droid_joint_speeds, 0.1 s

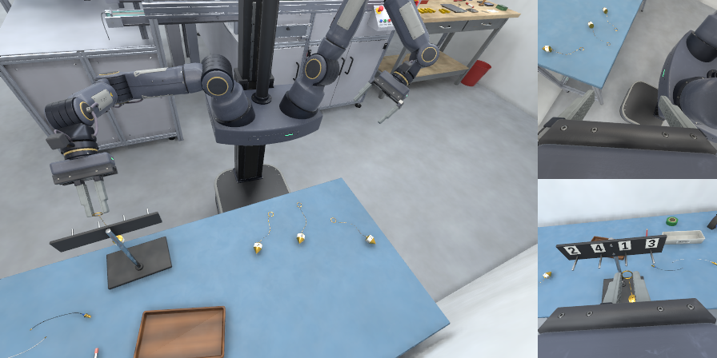R joints 98 78 113 93 97 -57 -16, 485 -552 207, 81 9 -57, 11 -99 0, 19. L joints 23 -3 -18 117 22 76 63, 289 291 243, 13 -67 -73, -93 -34 14, 110. Torso joints 541. Camera 869 -320 724, -57 27 -77, 30 95 10

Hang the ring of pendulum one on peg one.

[-0.18, -0.02, -0.10, -0.10, -0.09, 0.07, 0.07, 0.91, 0.00, 0.00, 0.00, 0.00, 0.00, 0.00, 0.00, 0.00, 0.000]
